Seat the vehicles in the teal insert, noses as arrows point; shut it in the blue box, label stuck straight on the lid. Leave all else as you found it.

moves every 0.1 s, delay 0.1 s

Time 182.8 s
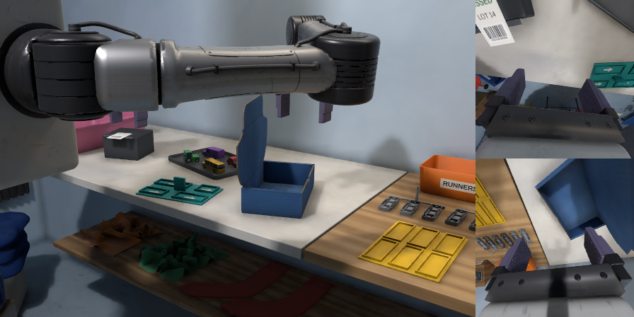C516 R537555515500600500421500562094e540518434 L425573585500600500579500438094e344537575

hold
R500498500 L500498500
R500493500e500493500 L500493500e500493500
R500486500e500485500 L500486500e500485500
R500479501e500480500 L500479500e500480500
R500475500e500478500 L500475500e500478500
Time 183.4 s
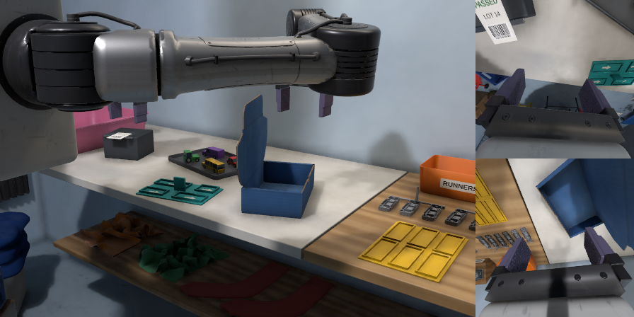C516 R537551515500600500421500562094e540515434 L425569585500600500579500438094e344534575

R500474500e500477500 L500474500e501477500
R500475500e500477500 L501475500e501477500
R500477500e500477500 L501477500e500477500
R500479500e500477500 L500479500e500477500
R500479500e500478500 L499479500e499478500
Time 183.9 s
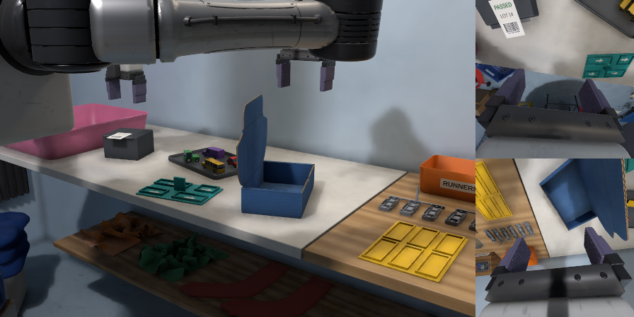C516 R537537515500600500421500562094e539503434 L425555585500600500579500438094e344521575

R500478500e500479500 L500478500e500479500
R500479500e500479500 L500479500e500479500
R500479500e500478500 L500479500e500478500
R500480500e500479500 L500480500e500479500
R500483500e500481500 L500483500e500481500
